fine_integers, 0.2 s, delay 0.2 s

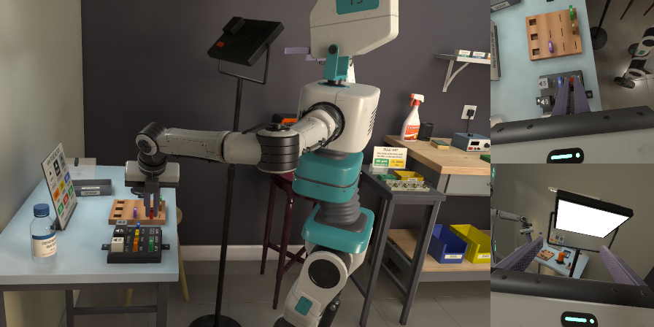R 293 -346 505, 58 81 -7, 81 -58 8, 128. L 419 454 94, 23 -35 -91, -84 -54 0, 8. Base. Camera -163 1311 597, 34 -89 -32, -92 -39 10
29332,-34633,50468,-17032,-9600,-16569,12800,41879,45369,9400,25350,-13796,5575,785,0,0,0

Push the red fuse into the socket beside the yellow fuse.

29348,-34632,50459,-17041,-9600,-16566,12800,39705,48073,6477,25362,-13793,5513,0,-9,0,1
